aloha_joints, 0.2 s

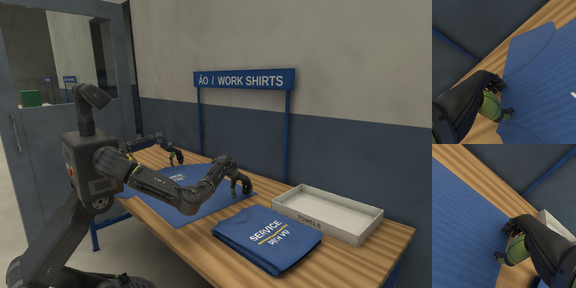R joints 51 45 -43 85 46 -69 26, 607 -315 28, 0 0 -100, 100 0 0, 52, tips 15 14 124, 21 80 125, 4 80 125, -12 81 122, -27 83 109. L joints 52 43 -44 85 43 -70 29, 612 294 29, 1 -1 -100, -100 -2 -1, 52, tips 15 -13 124, 21 -80 125, 4 -80 125, -12 -81 122, -27 -83 109. Torso joints 345. Base. Camera -243 -1181 619, 61 75 -26, 77 -64 -3
[0.913, 0.746, -0.773, 1.475, 0.755, -1.223, 0.513, 0.54, 0.015, -0.013, 0.124, 0.021, -0.080, 0.125, 0.004, -0.080, 0.125, -0.012, -0.081, 0.122, -0.027, -0.083, 0.109, 0.894, 0.791, -0.753, 1.475, 0.798, -1.202, 0.454, 0.54, 0.015, 0.014, 0.124, 0.021, 0.080, 0.125, 0.004, 0.080, 0.125, -0.012, 0.081, 0.122, -0.027, 0.083, 0.109, 0.345, 0.000, 0.000, 0.000]

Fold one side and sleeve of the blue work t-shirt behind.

[0.903, 0.744, -0.774, 1.469, 0.749, -1.210, 0.513, 0.54, 0.015, -0.013, 0.124, 0.021, -0.081, 0.125, 0.004, -0.080, 0.125, -0.012, -0.081, 0.122, -0.027, -0.083, 0.110, 0.884, 0.788, -0.755, 1.469, 0.793, -1.189, 0.454, 0.54, 0.015, 0.013, 0.124, 0.021, 0.081, 0.125, 0.004, 0.080, 0.125, -0.012, 0.081, 0.122, -0.027, 0.083, 0.110, 0.345, 0.000, 0.000, 0.000]
